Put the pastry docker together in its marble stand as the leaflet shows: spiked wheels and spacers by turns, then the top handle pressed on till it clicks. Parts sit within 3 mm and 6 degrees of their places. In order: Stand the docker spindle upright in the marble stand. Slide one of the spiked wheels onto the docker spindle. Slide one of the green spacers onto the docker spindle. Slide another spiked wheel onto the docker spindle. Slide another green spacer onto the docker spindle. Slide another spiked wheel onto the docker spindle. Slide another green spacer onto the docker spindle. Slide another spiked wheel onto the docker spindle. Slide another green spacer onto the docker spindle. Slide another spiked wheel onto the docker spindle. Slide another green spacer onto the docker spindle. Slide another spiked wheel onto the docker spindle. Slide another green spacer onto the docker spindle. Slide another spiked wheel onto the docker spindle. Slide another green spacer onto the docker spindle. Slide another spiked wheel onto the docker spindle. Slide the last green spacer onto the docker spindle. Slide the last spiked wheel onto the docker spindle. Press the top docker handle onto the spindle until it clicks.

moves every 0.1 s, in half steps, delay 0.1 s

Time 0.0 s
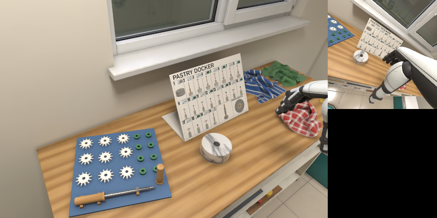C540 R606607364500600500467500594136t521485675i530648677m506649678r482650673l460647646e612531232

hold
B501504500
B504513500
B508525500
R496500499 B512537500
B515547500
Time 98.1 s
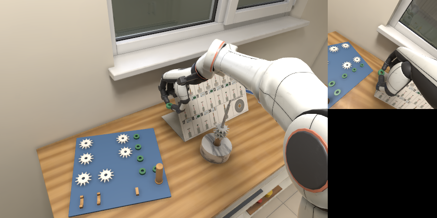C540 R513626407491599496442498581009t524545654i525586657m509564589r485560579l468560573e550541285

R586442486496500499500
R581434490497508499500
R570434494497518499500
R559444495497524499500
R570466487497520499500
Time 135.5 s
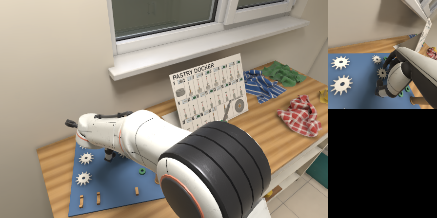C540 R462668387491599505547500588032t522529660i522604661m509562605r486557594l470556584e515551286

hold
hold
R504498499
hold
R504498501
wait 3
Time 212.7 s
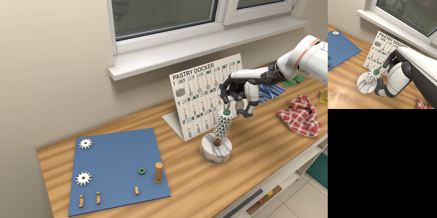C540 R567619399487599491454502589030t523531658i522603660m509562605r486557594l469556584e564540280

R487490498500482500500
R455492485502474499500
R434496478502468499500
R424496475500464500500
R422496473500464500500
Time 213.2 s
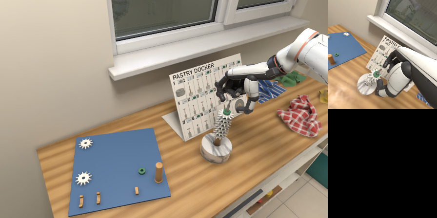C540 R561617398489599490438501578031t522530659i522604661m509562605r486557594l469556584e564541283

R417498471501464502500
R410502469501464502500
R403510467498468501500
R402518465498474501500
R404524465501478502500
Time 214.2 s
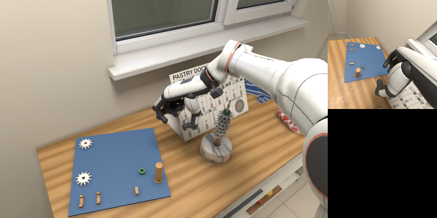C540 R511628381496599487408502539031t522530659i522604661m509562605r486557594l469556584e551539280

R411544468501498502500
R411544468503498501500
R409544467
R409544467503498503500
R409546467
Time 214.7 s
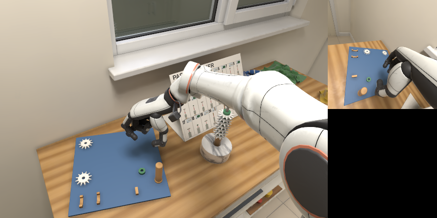C540 R486640372497599488407502537031t522530659i522604661m509562605r486557594l469556584e544539279

R411546468503498501500
R411544468
R409544467503498503500
R409544467
R414542470503500501500
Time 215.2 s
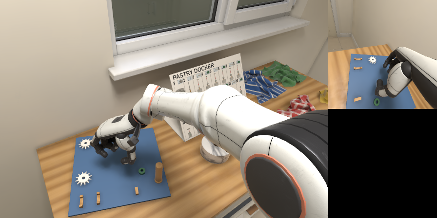C540 R460653363497599489406501534031t522530659i522604661m509562605r486557594l469556584e534541281

R417548473503500501500
R427548476
R448540482503500503500
R469526489
R486514496
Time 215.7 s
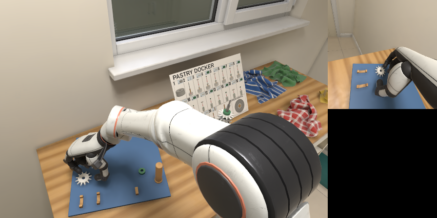C540 R440666356498599490406501533031t522530659i522604661m509562605r486557594l469556584e524547285

R497502499
hold
hold
hold
hold
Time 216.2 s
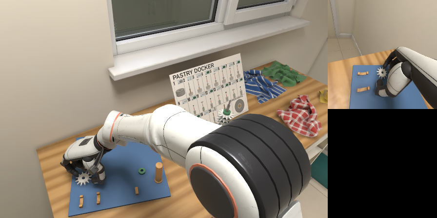C540 R438668355497599490406500534031t522530659i522604661m509562605r486557594l469556584e523547285

R503498501
hold
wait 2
R495508510
R486518522
R482524523498500501500
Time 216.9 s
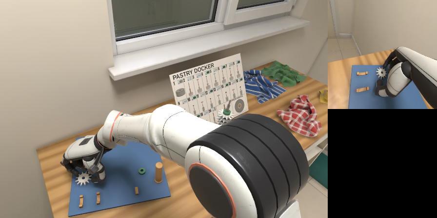C540 R436669357497599490406500534031t522530659i522604661m509562605r486557594l469556584e521550288

R485524518
R492522509
R499518503t501503495i501497495
R502512499t500502498i500498499l501500500
R504508499t500505498i500496499m500500497r500501497l501500498
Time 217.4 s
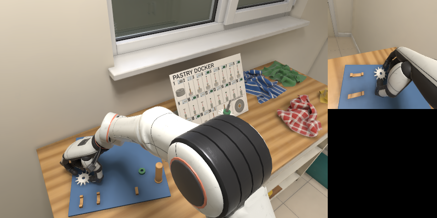C540 R433676361497599489406500533030t523530658i523603660m509562605r486557594l469556584e518554292

R504504499t500499501i500499500m499500500r501500500l501500501
Rt500502500i500497498m500500499r500500499l500500499
Ri501497498m500500497r500500497l500501498
Rt500503500m501500495r500500496l501500496
Rt501504497i501496498r500500496l501501496
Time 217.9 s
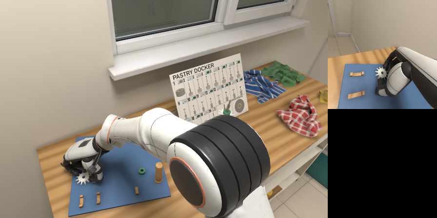C540 R433677361496599490406500534026t523533656i523599657m509562603r486557592l470556583e518554292

Rt501504497m500500496r500500496l501501497
R501500497t501504497i500496498m500500496r500501496l500501497
Rt501506498i501494498m500500496r500501496l500501497
Ri501494499m500500496r500501496l500501497
Rm500500496r500501496l500501497
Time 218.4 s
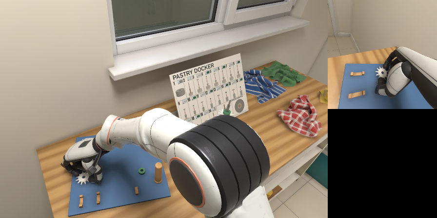C540 R433677360496599490406500534023t523535654i524597655m509562596r486558585l470557577e518554292

R502496499m500500496r499501496l500501497
R504484499t501507498m500501496r499501497l500501497
R506466500t501506499r499502498
R516444503500502500500t500504499i500496499m500502498
R530432507500506500500t500503499i500497499m500501502r500501501l501499502
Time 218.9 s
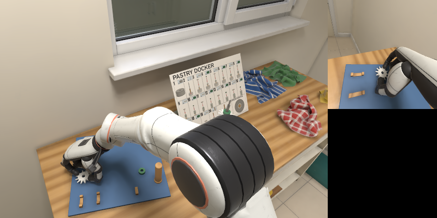C540 R434674361496599490406500534023t524536654i524597656m509563590r486559580l469559573e519553291

R553434514500510500500m500500503r500500502
R576442519500516500500t501504499i501496499r500500502
R587446522500518500500t501505499i501495498
R589448521498518501500t501506499i501494498m500500498r500501499l500501499
R592448522497518499500m500501497r500501498
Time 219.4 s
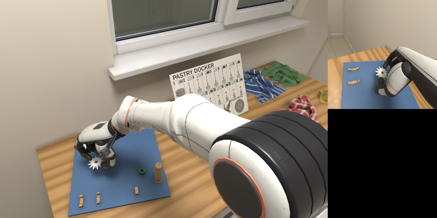C540 R449657365494599491410499544023t524536655i524597657m509563593r486560582l469558574e530543283

R590448523499518498500t501507498i501493498l500501498
R588448523499520498500r500501498
R589448521499520498500m500500499
R592448522499518498500
R590448523499518498500
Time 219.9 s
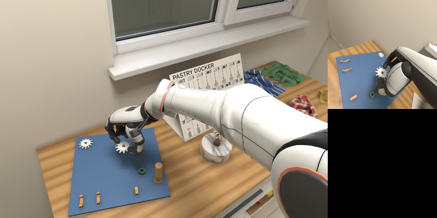C540 R473643372492599492420498560023t524536655i524597657m509564590r486561580l469560572e541537273

R590448523499518498500
R589448521499518498500
R587448522499518498500
R590446523499520498500
R588448523499518498500
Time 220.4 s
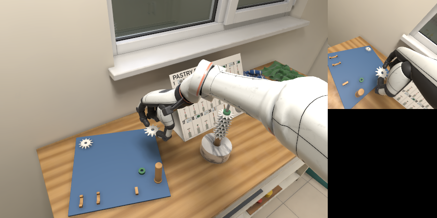C540 R498629379490599494432498574023t524536655i524597657m509564589r486561580l469560572e548534266

R590448523500518500500
R590450523500520500500
R590448523499520498500
R590446523499518498500
R590448523499518498500
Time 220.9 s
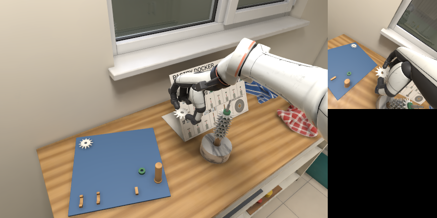C540 R522615385489599496447498585023t524536655i524597657m509564589r486561580l469560572e552533262

R590456523499516498500
R595464525499514498500
R597478527499510498500
R599490526
R597500525502502499500
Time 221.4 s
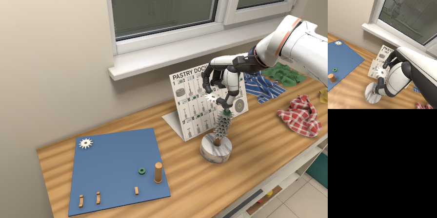C540 R547604393488599497460498592023t524536655i524597657m509564589r486561580l469560572e556533265

R587506522
R566504516
R543502509
R520500504
Rt501506498i501494498
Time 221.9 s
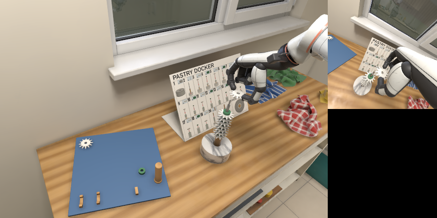C540 R568605399488599497460498592023t524536655i524597657m509564589r486561580l469560572e563537273

Rt500504498i500496498
Rt500504499m500499503r500499502l501499502
Rm500499504r500499503l501499503
Rm500499504r500499503l501499503
R499498496m500500503r500499502l501499502
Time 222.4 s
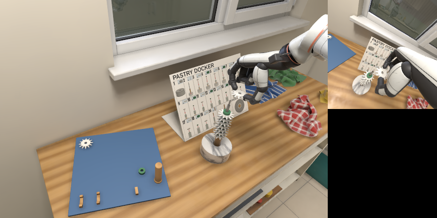C540 R569605399489599498461498592023t524536655i524597657m509563591r486560582l469559574e563537274

R498498494
hold
hold
hold
R485500492497500499500
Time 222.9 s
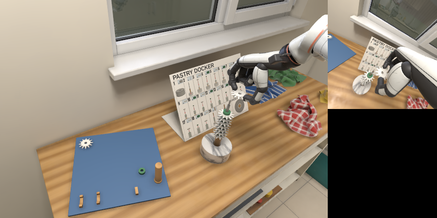C540 R568605398489599498461498592023t524536655i524597657m509563594r486559584l470558576e562537273

R470502487
R463502485
R467504484
R480512490
R492518496500502500500
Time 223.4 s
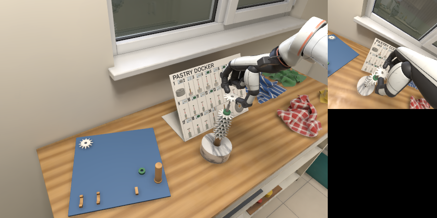C540 R561607395489599496461499592023t524536655i524597657m509563594r486559584l470558576e560535270

R501522497
R501522497500500500500r500500501l500500501
R501522497
R499520498
R499510498
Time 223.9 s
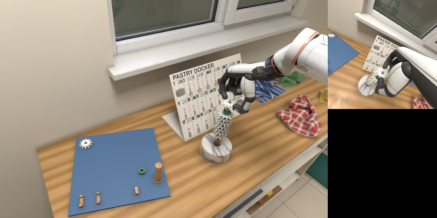C540 R561613395489599496461499592023t524536655i524597657m509563594r486559585l469558577e560535270

hold
hold
R501510497499500503500
R501522497499500504500
R501526497497500505500
